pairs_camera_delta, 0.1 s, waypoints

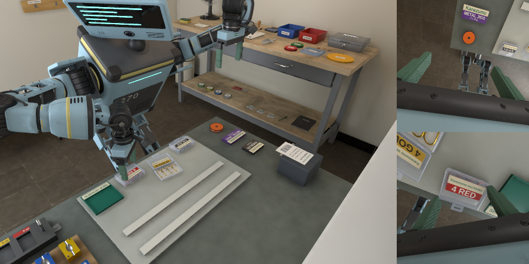R -241 123 922, -1 81 58, -10 58 -81, 84. L 121 -283 1054, -2 82 57, -69 40 -60, 110. Base. Camera 687, 2 -82 -57

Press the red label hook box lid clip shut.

R: position x=+1 y=+1 z=-1 rotation rx=+0.8 ry=-30.7 rz=-22.0 | L: position x=-1 y=+0 z=+0 | base forward=+0 left=+0 turn_left=+0.0
